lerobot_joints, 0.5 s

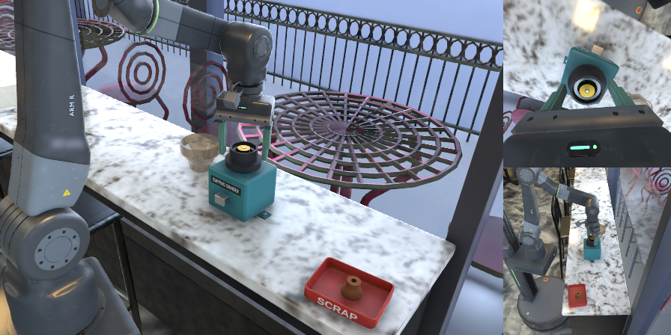R joints -13 19 91 0 70 151, 479 31 137, 0 0 -100, -68 74 0, 80. Torso joints 504. Camera -8 -663 574, 52 70 -49, 82 -57 4
{"j1.pos": -13.3, "j2.pos": 19.2, "j3.pos": 91.1, "j4.pos": -0.1, "j5.pos": 69.9, "j6.pos": 150.7, "grip.pos": 73, "t1.pos": 503.9}

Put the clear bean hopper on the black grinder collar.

{"j1.pos": -14.9, "j2.pos": 16.1, "j3.pos": 88.8, "j4.pos": -0.2, "j5.pos": 73.4, "j6.pos": 142.5, "grip.pos": 100, "t1.pos": 503.9}
